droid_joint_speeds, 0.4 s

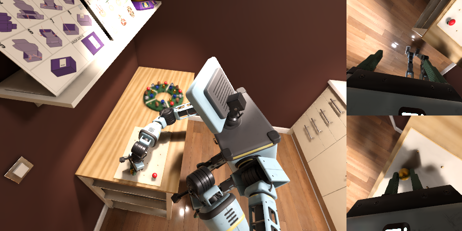R joints 98 8 -72 68 -125 80 -148, 644 -3 860, 32 13 -94, 41 -91 1, 30. L joints 143 63 -84 125 117 -106 67, 364 278 1104, 1 0 -100, 0 -100 0, 110. Torso joints 401. Base. Camera 499 458 1837, -14 -66 -73, -98 18 3

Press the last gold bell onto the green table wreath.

[0.22, 0.19, 0.11, 0.33, 0.17, 0.32, 0.15, 1.00, 0.00, 0.00, 0.00, 0.00, 0.00, 0.00, 0.00, 0.00, 0.000, 0.000, 0.000, 0.000]
